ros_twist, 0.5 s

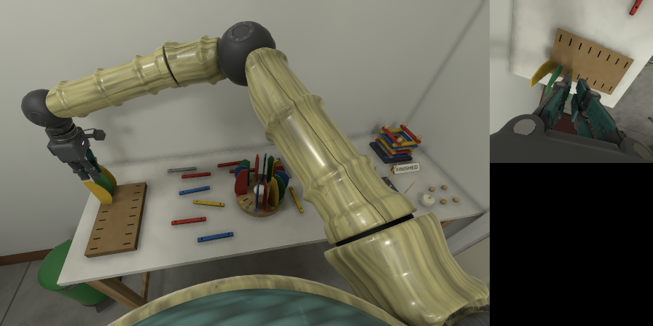R 692 324 206, 4 7 -100, -100 3 -3, 12. Base. Camera 128 -21 729, 66 -18 -73, -26 -97 0

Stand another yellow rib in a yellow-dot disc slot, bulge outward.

twist: {linear: {x: 0.002, y: 0.023, z: -0.019}, angular: {x: 0.00, y: -0.01, z: -0.11}}
gripper: {position: 0.012}
cmd_vel: {linear: {x: 0.000, y: 0.000}, angular: {z: 0.000}}
